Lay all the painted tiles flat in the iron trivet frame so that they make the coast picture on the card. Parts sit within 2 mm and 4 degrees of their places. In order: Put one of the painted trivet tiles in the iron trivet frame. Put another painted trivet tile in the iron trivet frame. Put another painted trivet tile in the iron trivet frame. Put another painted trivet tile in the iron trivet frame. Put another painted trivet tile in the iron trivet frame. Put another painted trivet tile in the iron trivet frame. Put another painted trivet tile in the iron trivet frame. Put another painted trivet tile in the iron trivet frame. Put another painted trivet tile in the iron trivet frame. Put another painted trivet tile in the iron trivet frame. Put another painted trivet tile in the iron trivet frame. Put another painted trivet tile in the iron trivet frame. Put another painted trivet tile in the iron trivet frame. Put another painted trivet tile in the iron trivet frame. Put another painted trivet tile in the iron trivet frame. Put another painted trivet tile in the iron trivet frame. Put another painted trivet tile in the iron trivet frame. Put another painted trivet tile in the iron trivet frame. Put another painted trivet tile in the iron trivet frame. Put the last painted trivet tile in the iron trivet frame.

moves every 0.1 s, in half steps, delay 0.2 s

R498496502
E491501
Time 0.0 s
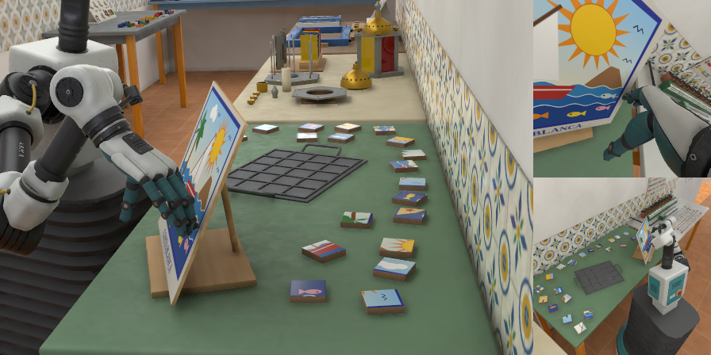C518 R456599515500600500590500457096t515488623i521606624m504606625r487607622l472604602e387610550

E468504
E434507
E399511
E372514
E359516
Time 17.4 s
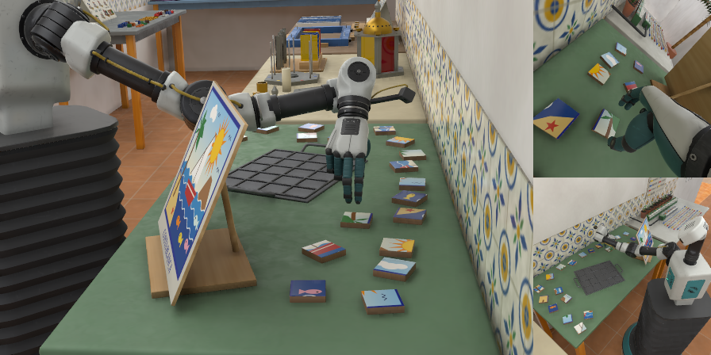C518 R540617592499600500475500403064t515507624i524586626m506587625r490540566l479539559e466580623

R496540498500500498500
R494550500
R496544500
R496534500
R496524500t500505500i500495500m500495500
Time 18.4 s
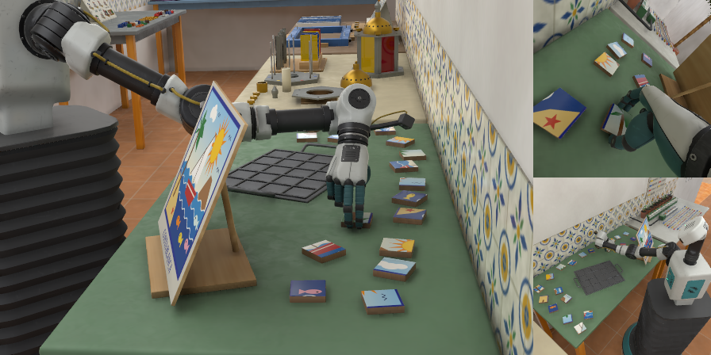C518 R540630592500600500475500403054t515511624i524581626m506581625r490540566l479539559e465583625

Rt500510499i499493499m500496499r500500497l501500497
Rt500513499i499493499m500494499
R496492500r500500497l501501497
R496476500t501514498i500492499m500493498r500500497
R496458504r500500497l500500498
R494446522498488500500r500500497l500500498
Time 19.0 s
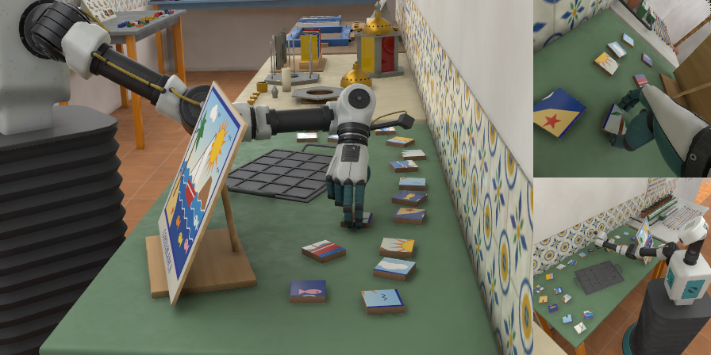C518 R540630592500600500475500403052t515513624i523579625m506580625r490540562l479540556e464583625

R491444544500474500500
R489454570500458500500m500494499r500501497l500501498
R491466588500448500500
R489484604500442500500
R490492614500440500500t501514499r499501499l500501499
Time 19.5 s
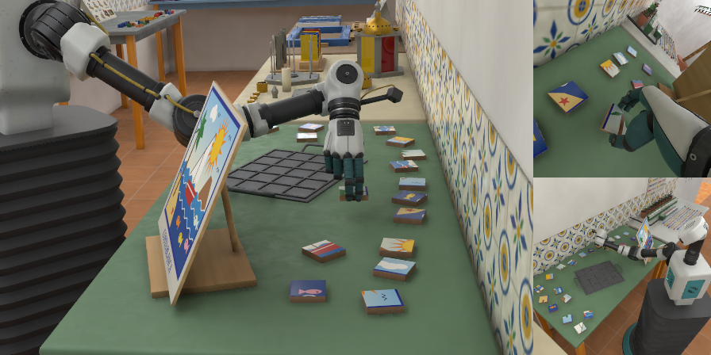C518 R539619602500600500495500400051t515513624i524579625m506579625r490540558l479540553e461587622

R488496620502440500500
R490496622502442500500
R488496624500446500500r500501499l500501499
R488496628500450500500
R488496626500454500500
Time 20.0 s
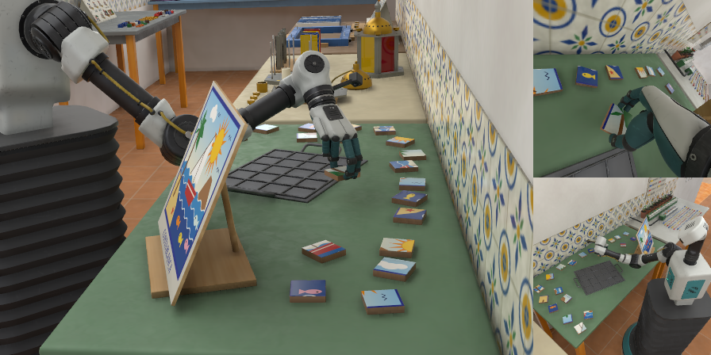C518 R536618631500600500546500411051t515513624i524579625m506579625r490541557l478542552e453598629

R488496628502458500500
R490496626502462500500
R490496626502466500500
R488498626500470500500
R488498626500476498500
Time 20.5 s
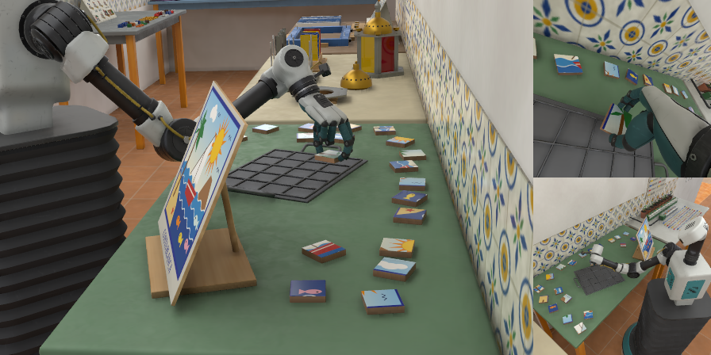C518 R533617663500600500575500434051t515513624i524579625m506579625r490542556l478542551e448604650

R488504624500480498500
R488512616502484500500
R491520582502490500500
R495520546
R498514518
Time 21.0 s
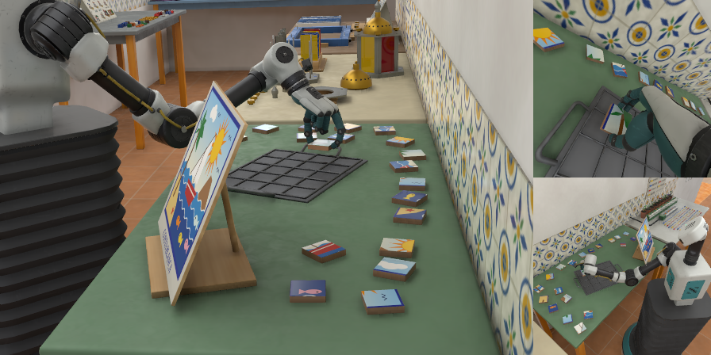C518 R531620693500600500586500449051t515513624i524579625m506579625r490542556l478542551e442600671

Rt502514498r500501499
hold
hold
R498512498500502500500
R500526496498504500500
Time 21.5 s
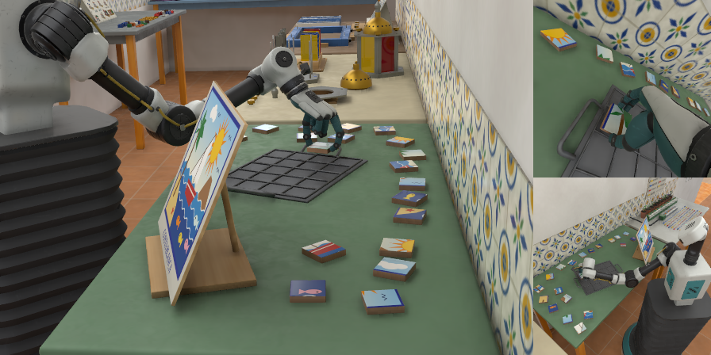C518 R530623697500600501587500450051t516513624i524579625m506579625r490543556l478542551e440600675

R500528496
R500514500500502500500
R498504500
R496500500t501510499i499494499m500496499
Rt500503500i500498500m500498500
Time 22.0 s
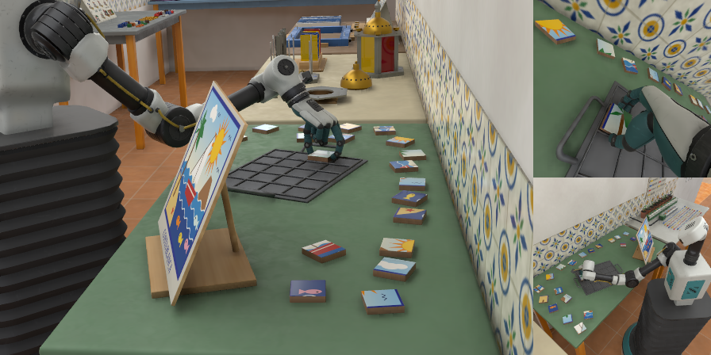C518 R531628697500600500585500448051t516513624i524579625m506579625r490543555l478542551e440600674

Rt500499500i500501500m500501500
Rt500497500i500503500m500503500
Rt500495500i500505500m500505500
Rt500495500i500506500m500506500r500499504l501498503
Rt500498500m500504500l501497504
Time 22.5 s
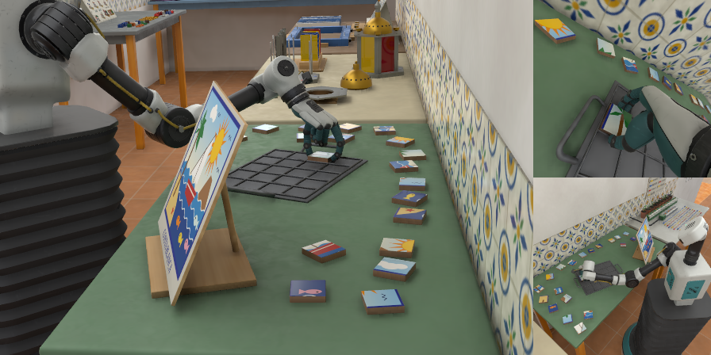C518 R531628696500600500585500448056t516510624i524581625m507582625r490543555l478542551e440601674

Rr500498506l500499504
R498494500t499501500r500499503l500499502
R500482500l500500502
R502466498r500500502
R516452486500502500500l500500502
